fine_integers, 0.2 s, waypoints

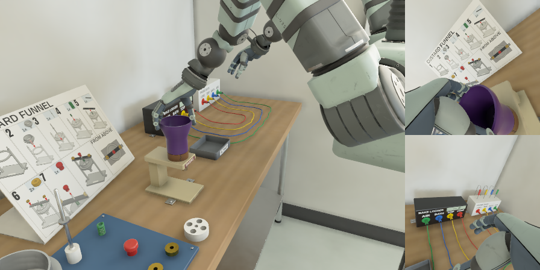R 541 -209 1072, 35 36 -86, 71 -70 0, 72, tips 13 -3 105, 20 81 106, 5 82 105, -9 34 56. L 501 161 1014, -1 0 -100, -79 -62 1, 81, tips 16 7 104, 17 -90 104, 3 -85 106, -10 -86 102. Base. Camera 23 684 1289, 55 -73 -40, -81 -59 -3
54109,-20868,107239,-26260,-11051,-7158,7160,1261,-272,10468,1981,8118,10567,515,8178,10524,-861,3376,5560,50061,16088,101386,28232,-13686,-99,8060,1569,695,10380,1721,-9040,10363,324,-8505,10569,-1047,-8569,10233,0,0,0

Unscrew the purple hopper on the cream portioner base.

54133,-20910,107232,-26258,-11059,-7153,7153,1277,-291,10487,1976,8123,10567,514,8197,10524,-861,3405,5602,50097,15979,101236,30388,-8065,-29,6720,1569,-2105,10480,1620,-6240,10763,297,-7711,10615,-1050,-8564,10237,9,-6,-5
